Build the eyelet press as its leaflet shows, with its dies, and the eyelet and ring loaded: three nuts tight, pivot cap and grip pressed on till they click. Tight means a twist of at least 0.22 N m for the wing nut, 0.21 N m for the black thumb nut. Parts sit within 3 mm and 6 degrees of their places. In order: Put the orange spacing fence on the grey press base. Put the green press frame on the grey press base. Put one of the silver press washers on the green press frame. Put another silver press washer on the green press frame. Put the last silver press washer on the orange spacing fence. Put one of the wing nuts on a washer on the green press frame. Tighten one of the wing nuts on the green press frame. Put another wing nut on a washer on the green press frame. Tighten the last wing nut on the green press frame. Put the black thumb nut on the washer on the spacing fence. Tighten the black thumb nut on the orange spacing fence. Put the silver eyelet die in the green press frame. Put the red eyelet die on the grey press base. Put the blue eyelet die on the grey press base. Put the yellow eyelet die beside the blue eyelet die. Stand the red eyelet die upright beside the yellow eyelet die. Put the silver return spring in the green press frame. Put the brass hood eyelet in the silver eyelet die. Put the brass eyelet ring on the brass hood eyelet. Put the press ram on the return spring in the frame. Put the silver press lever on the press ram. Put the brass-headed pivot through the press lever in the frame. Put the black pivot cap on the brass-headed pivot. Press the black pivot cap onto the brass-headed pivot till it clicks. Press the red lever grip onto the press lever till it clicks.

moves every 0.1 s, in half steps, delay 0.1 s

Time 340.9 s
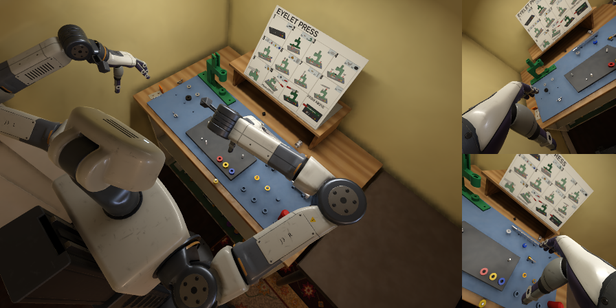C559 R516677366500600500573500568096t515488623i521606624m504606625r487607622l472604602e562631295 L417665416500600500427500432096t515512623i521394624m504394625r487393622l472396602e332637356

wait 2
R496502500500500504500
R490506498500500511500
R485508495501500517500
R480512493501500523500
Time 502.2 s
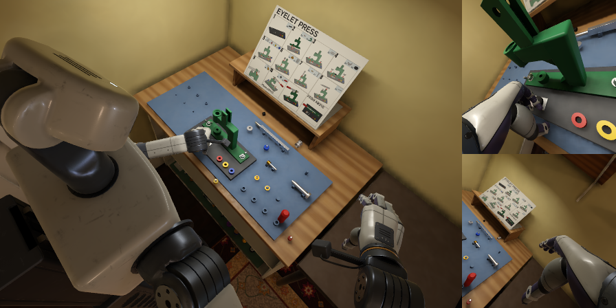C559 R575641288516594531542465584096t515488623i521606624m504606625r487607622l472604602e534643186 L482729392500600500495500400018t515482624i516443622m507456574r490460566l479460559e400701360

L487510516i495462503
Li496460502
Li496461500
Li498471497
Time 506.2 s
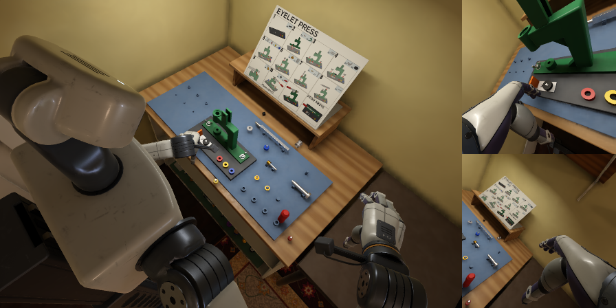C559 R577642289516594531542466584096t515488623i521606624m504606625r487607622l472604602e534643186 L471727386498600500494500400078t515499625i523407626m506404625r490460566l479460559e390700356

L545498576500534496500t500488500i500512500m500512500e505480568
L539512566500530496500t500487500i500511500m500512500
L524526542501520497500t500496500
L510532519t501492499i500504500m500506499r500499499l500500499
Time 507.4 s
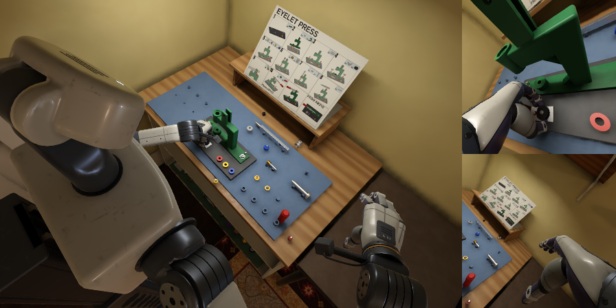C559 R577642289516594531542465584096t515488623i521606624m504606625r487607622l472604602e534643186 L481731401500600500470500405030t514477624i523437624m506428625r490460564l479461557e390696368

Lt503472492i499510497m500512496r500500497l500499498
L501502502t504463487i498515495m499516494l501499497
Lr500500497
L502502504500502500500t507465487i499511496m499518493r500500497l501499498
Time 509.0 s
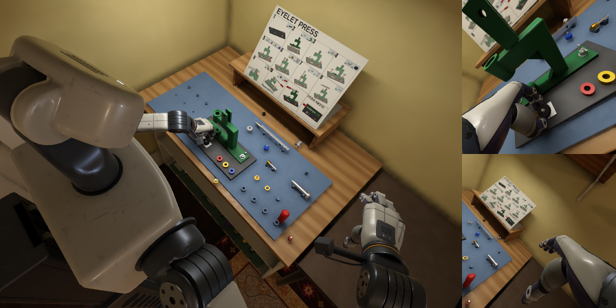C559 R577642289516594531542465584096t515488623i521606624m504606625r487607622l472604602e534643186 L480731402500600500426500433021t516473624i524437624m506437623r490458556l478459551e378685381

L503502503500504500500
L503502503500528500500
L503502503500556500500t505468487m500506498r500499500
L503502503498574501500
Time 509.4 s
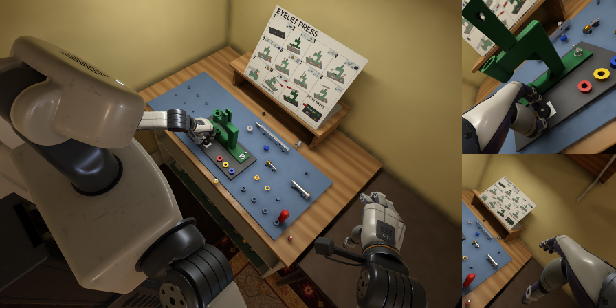C559 R577642289516594531542465584096t515488623i521606624m504606625r487607622l472604602e534643186 L481731402500600500419500442021t516473624i524436624m505438623r490458556l478458551e378683383

L503502503498574501500t503469488i497518494m501504499
L503502503500548500500
Lt496470489i498518494m500504498
hold
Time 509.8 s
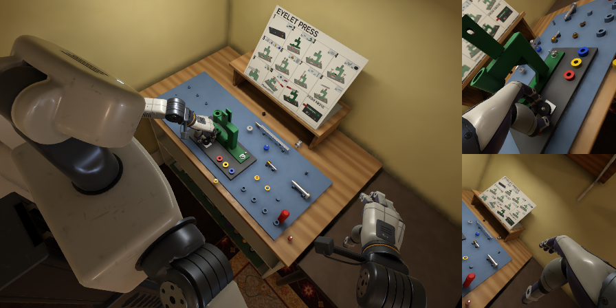C559 R577642290516594531542466584096t515488623i521606624m504606625r487607622l472604602e534643186 L481731402499600500403499477019t523473624i522434625m506442621r490457556l478458551e376671394

Lt493471488i499519493
hold
L501504502500504500500t496485496i500510497m500499500
Lt500499500i499500500
Lt500502500i500498500m500497500
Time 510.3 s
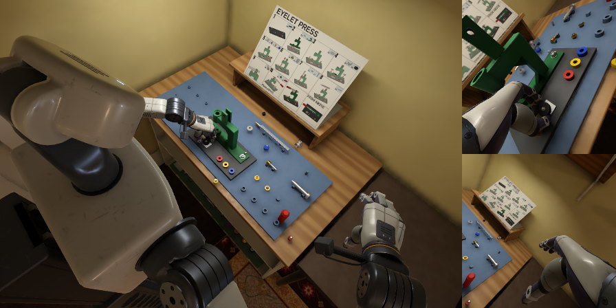C559 R577642289516594531542466584096t515488623i521606624m504606625r487607622l472604602e534643186 L481731402500600500402500478018t523473624i522434625m506445620r490457556l478458551e376671395

Lt500504500i500496500m500496501
L500504500t497508500i501491500m500489502r500501502l500501501
Lt494509500i501491500m500487504r500503503l501502505
Lt491508500i501496500m501488503r500502506l500501503
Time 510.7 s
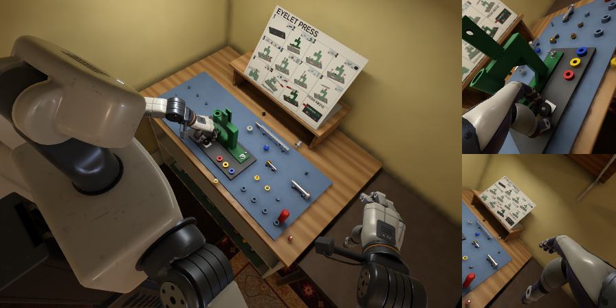C559 R577642290516594531543466584096t515488623i521606624m504606625r487607622l472604602e534643186 L481731402500600500402500479031t522478624i522427625m506437621r490458557l478458551e376671395

Lt491504500m501493503r500501504l501502505
L499500498500488500500t493502500m500496501l500500503
L499500498500466500500t495500500m500498501r500500502l500500503
L501500497500446500500t498498500r500500502l500500502
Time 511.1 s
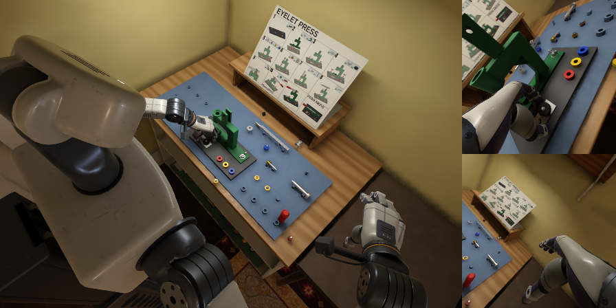C559 R577642290516594531543466584096t515488623i521606624m504606625r487607622l472604602e534643186 L481731402499600500403499474044t512485624i523425625m506427625r490459562l478460557e376671394

L500500500500438500500t502497500r500500502
L500500504502436499500t504497500m499498500r500500502e517554447
L498502505502438499500m499496501r500500502l501500501
L500502504501438502500r500500502
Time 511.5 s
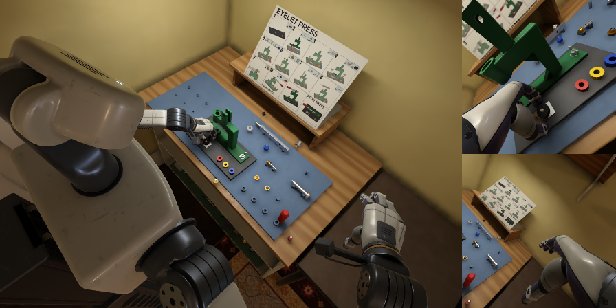C559 R577642289516594531542465584096t515488623i521606624m504606625r487607622l472604602e534643186 L481731402501600500422501438040t514482624i523425625m507429624r490460564l478460558e377681385

L501502502499438503500m499496501
L502500499500438500500l500501501
L501500497500440500500
L500500496501452502500m501501500
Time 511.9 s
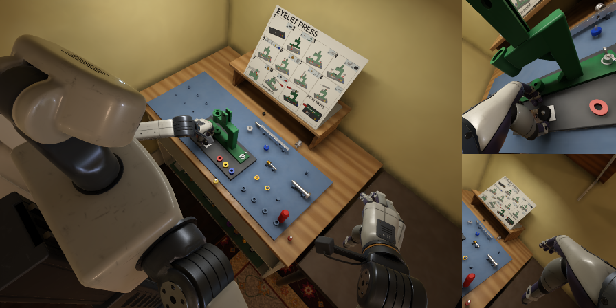C559 R577642290516594531543466584096t515488623i521606624m504606625r487607622l472604602e534643186 L481731402501600500454500411041t515481624i523425625m506424626r490460566l479461560e384691374

L501502497501472502500m501501500
hold
hold
Lt501496500i500501500m500502499l500500499
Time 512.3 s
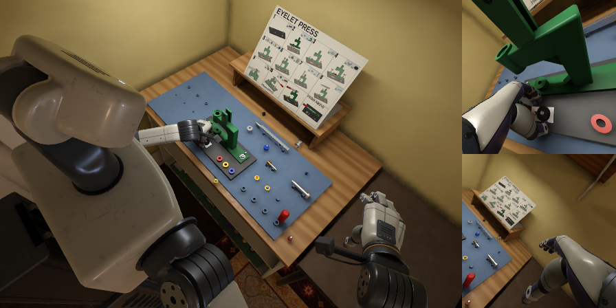C559 R577642290516594531543466584096t515488623i521606624m504606625r487607622l472604602e534643186 L481731402500600500470500405041t515481624i523425625m506425625r490460566l478461560e390696368

Lt501491499i500504500m500505499r500500498l501499498
Lt501486498i500506499m500507498r500500497l501500497
L501500502t502478495i499509498m499510497l501499497
Lt504468490i499513497m499515495r500500497
Lt504468489r500500497l501500498
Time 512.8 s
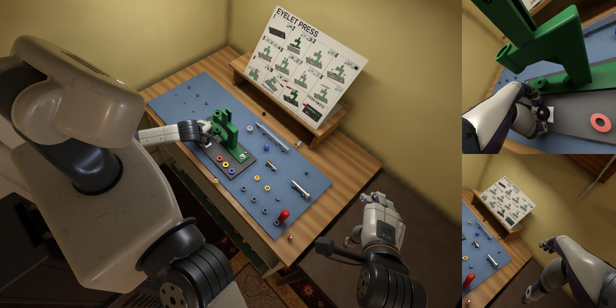C559 R577642289516594531542466584096t515488623i521606624m504606625r487607622l472604602e534643186 L481731401500600500470500405034t514478624i523430625m507428625r490460564l479461558e390696368

Lt505467489i499509498m499519494l500500498
L500502504500506500500t506466488i499508498m499521493r500500497l500500498
L500502504500520500500l500500498
L500502504498532501500m499520493r500499497l500499498
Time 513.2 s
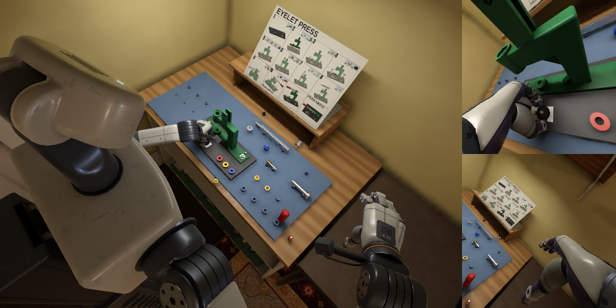C559 R577642289516594531542466584096t515488623i521606624m504606625r487607622l472604602e534643186 L481731401500600500469500405028t513476624i522438623m507428625r490460561l479460555e390696368

L501502506498538501500e467472540
L501502506498538501500
L501502506500538500500t504466487m499515494r500499498l500499498
L502502504500538500500
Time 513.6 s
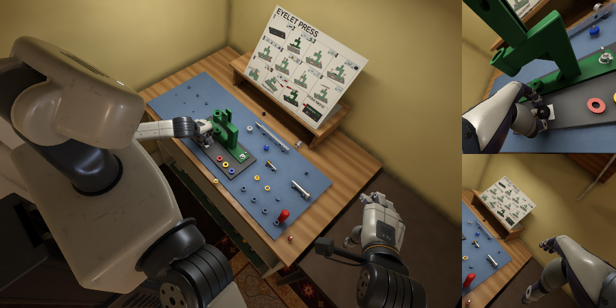C559 R577642289516594531542465584096t515488623i521606624m504606625r487607622l472604602e534643186 L480731402500600500446500416025t516476624i522438624m507433624r490459558l478459553e384691375

L502502504499538498500i499510497m499511496
L502502506497530499500t502468487i499511496r499498499
hold
hold
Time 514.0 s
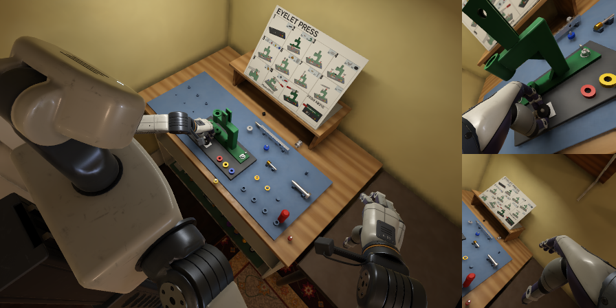C559 R577642289516594531542465584096t515488623i521606624m504606625r487607622l472604602e534643186 L480731402500600500429500430023t517474624i522436624m506436623r490458556l478458551e379685381

Lt500469488i499512496m500508497
hold
L502502504500506500500
L502502506500530500500
L504502505500556500500
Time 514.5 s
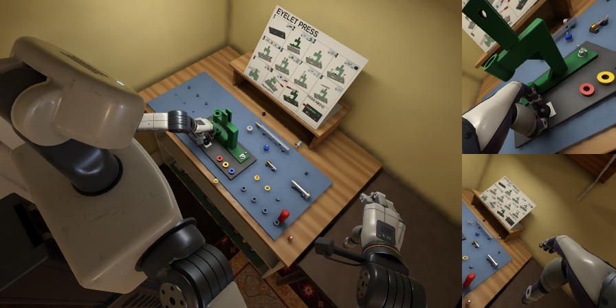C559 R577642289516594531542465584096t515488623i521606624m504606625r487607622l472604602e534643186 L480731402500600500426500433023t517474624i522436624m506436623r490457556l478458551e378684382

L504502505500574500500t499469488i499513495m500506498
L502502506500574500500
L502502504500550500500t499466487i499520494m500509498
hold
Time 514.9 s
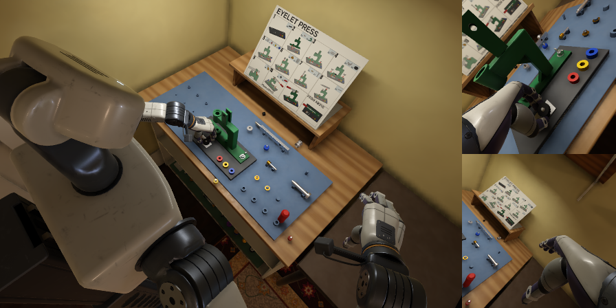C559 R577642289516594531542465584096t515488623i521606624m504606625r487607622l472604602e534643186 L481731402500600500405500470021t520472623i522434624m506438623r490457556l478458551e376673393

Lt497466486i499517495m500512495
hold
hold
L502504499t498469488i499514496m499508496r500500501l500500501
Lt495484495i500505498m500499499r500502503l501501503
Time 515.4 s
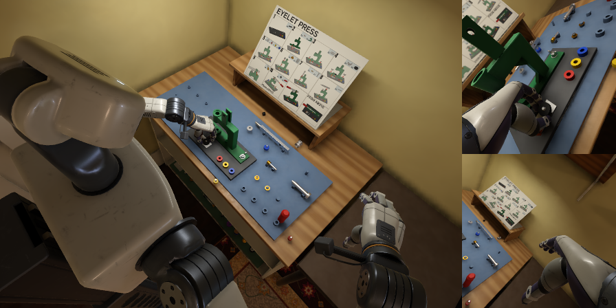C559 R577642290516594531542466584096t515488623i521606624m504606625r487607622l472604602e534643186 L481731403500600500403500477021t523473624i523434625m506440624r490457556l478458551e376671395

Lt492501499i501495500m500489501r500503505l501502507
Lt492508500i501492500m500485502r500502509l500502505
Lt491509500i501492501m500487502l500501503
L501504502500502500500t492508501m500494501r500500504l500500502
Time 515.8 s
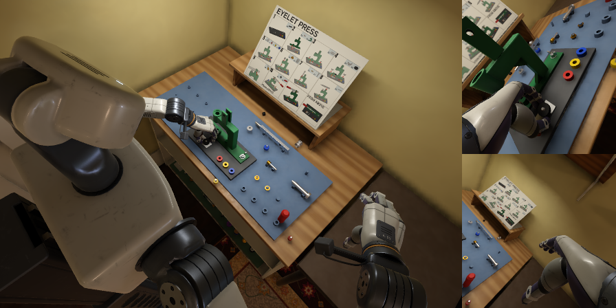C559 R577642289516594531543466584096t515488623i521606624m504606625r487607622l472604602e534643186 L481731402500600500402500478033t518476624i524429625m506429625r490460563l478461557e376671395

Lt494506500i500498500r500500502
L498502501t496504500l501500502
L498502501500488500500i500501500
L500502500500466500500t499500500
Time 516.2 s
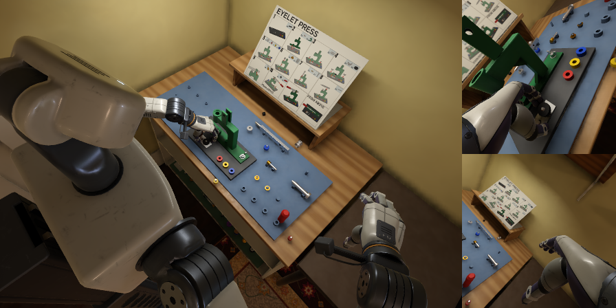C559 R577642290516594531543466584096t515488623i521606624m504606625r487607622l472604602e534643186 L481731402500600500402500478044t512484624i524425625m506426625r490460566l478461559e376671395

L499502498500448500500t500499500
L500500500500438500500t502497500
L498500505502436499500t503497500
L501500506502436499500
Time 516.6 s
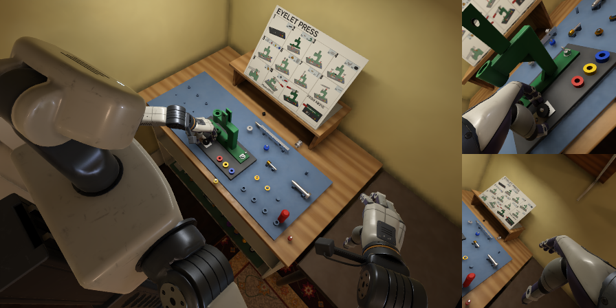C559 R577642289516594531542465584096t515488623i521606624m504606625r487607622l472604602e534643186 L481731401500600500415500447040t513483624i524426626m507428625r490460566l479461559e376678388

L500502504501438502500e534554447
L502502499498438501500m499497500
L501500497500438500500
L501500497501438502500
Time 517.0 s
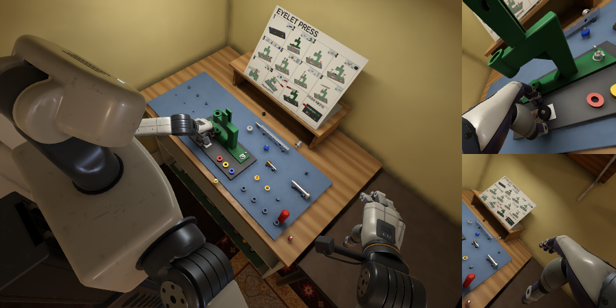C559 R577642290516594531543466584096t515488623i521606624m504606625r487607622l472604602e534643186 L481731402501600499445500417040t515481624i524426626m506425625r490460566l479461559e382689377

L501500497501452502500m501500500
L502500499501474502500m501501500
hold
hold
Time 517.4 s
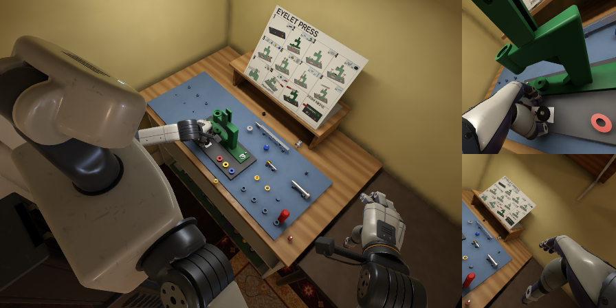C559 R577642290516594531543466584096t515488623i521606624m504606625r487607622l472604602e534643186 L481731402500600500470500405041t514481624i524426626m506426625r490460566l479461559e390696369

Lt501499500
L500502500t501500500i500506500m500505500
hold
Li500506500
Li500506500m500499500
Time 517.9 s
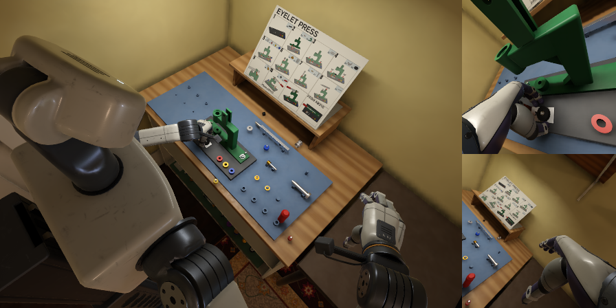C559 R577642290516594531543466584096t515488623i521606624m504606625r487607622l472604602e534643186 L481731402500600500470500405038t515482624i524430626m507428625r490460566l479461559e391696369

Li500506500
Li500506500
Li500506500
Li500506500
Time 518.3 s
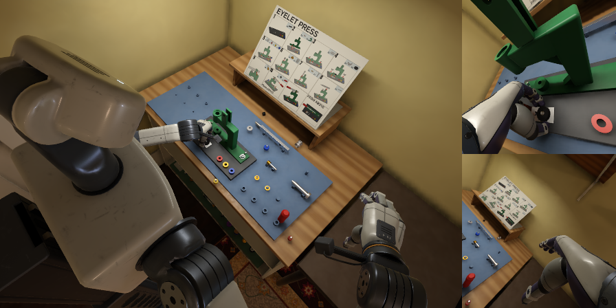C559 R577642290516594531543466584096t515488623i521606624m504606625r487607622l472604602e534643186 L481731402500600500470500405035t515482624i524437626m507427625r490460566l479461559e391696369

Lt501491499i499504498m500504499r500500499
Li499503498r500500498l500500499
Lt501490499i499503498m500504499r500500497l500500498
Li499504499
L500502500500502500500t501492499
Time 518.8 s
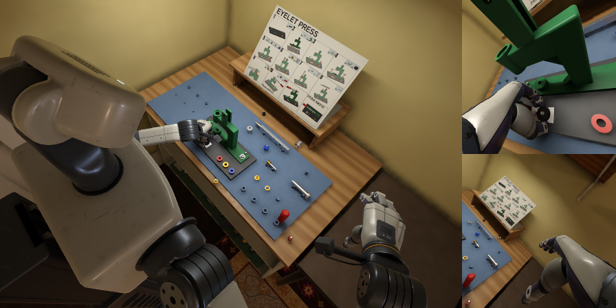C559 R577642289516594531543466584096t515488623i521606624m504606625r487607622l472604602e534643186 L481731402500600500469500405031t515480624i524439625m507429625r490460565l478461558e391696369

L500502500500514500500t501491499m499504499r500500499
L500502500500528500500
L499502503498536501500e465472536
L499502503498540501500t501490498i499506498r500499499l501500499
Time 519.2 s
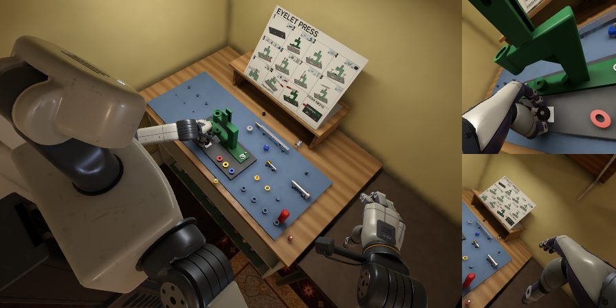C559 R577642289516594531543466584096t515488623i521606624m504606625r487607622l472604602e534643186 L481731402500600501464501407030t515479624i524439625m506430625r490460563l478461557e388695370

L501502502500538500500
L500502500499540498500t499487497i499509498m500502500r500499498
L500500500499538498500m500504499l500499499
L499500503500536500500t498486497i499510497m500504499
